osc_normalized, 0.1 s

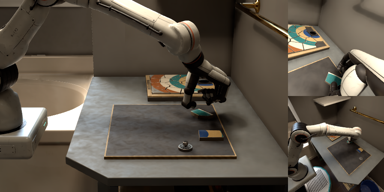R 729 -51 39, -9 15 -98, 87 50 -1, 24, tips 24 35 155, 24 99 157, 9 62 105, -14 57 94, -30 56 85. Base. Camera 520 -1418 535, 2 95 -32, 100 -2 0

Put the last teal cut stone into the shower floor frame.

[-0.002, -0.003, -0.019, 0.001, -0.006, -0.007, 0.64, 0.000, 0.000, 0.000, 0.000, 0.000, 0.000, 0.000, 0.000, 0.000, 0.000, 0.000, 0.000, 0.000, 0.000, 0.000, 0.000, 0.000, 0.000]
